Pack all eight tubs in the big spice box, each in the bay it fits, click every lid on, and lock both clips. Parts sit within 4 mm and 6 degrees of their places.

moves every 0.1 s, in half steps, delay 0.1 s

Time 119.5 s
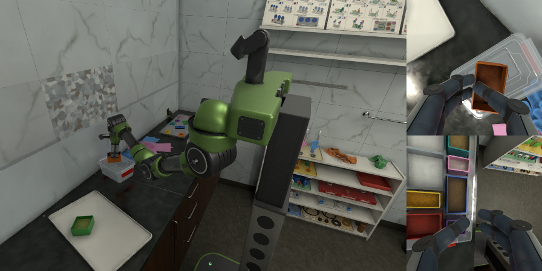C528 R519686615535593506592467479012t500485645i512514647m488514646e541671537 L382679514486598485468510594000t500506644i512494646m488494646e454646446

Lt500476485i500523487m500523487 B496456433
B496460440
B497467450
B498477464
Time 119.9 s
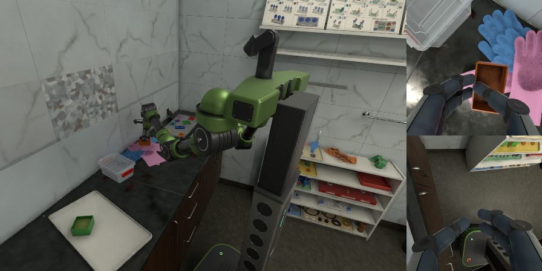C528 R568687634535594498586467461012t500485645i512514647m488514646e573671552 L414679562483598488487510599000t500506644i512494646m488494646e470646480

B499488480
B501494490
B504491485
B507482469
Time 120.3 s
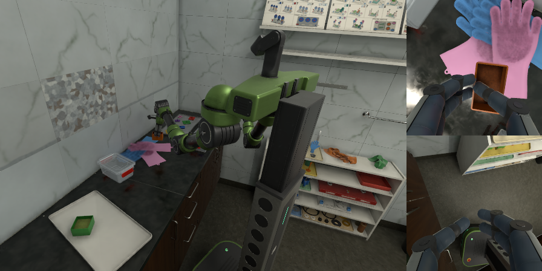C528 R586687637535594496583467455012t500485645i512514647m488514646e585671556 L427679577482598489494510599000t500506644i512494646m488494646e477646491

B510471454
B512463442
B513458434
B513457431
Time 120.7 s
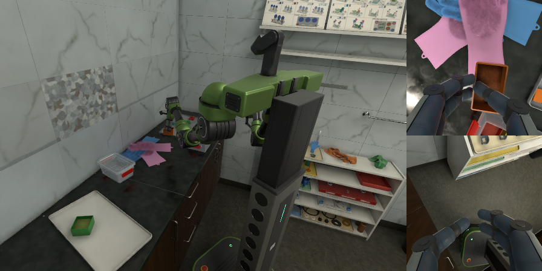C528 R614686644535593492577467445012t500485645i512514647m488514646e603670564 L448679604481598492507510599000t500506644i512494646m488494646e488646513

B513459434
B511464440
B509470450
B507478464
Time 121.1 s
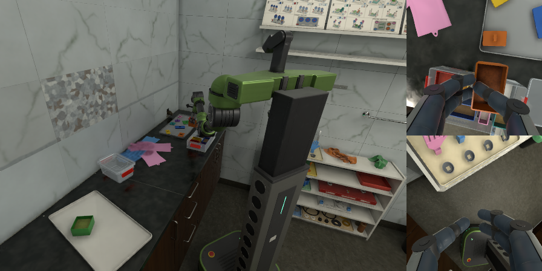C528 R660687647532594485564467431012t500485645i512514647m488514646e633671570 L491679641479598495527510596000t500506644i512494646m488494646e510646544

B504488480
hold
hold
hold
